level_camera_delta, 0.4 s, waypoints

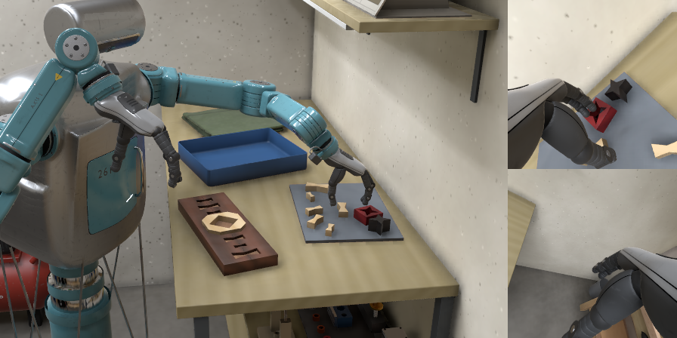R -180 434 1034, 0 100 0, 91 0 -41, 96, tips 15 -12 123, 21 106 124, 4 106 125. L 240 701 1493, 1 100 1, -99 1 -13, 64, tips 15 -8 125, 21 -86 126, 4 -87 125. Base. Camera 1588, 0 38 92, 100 -1 0

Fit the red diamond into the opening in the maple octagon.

R500500500 L552504510500460499499t500501500i500500500m500500500
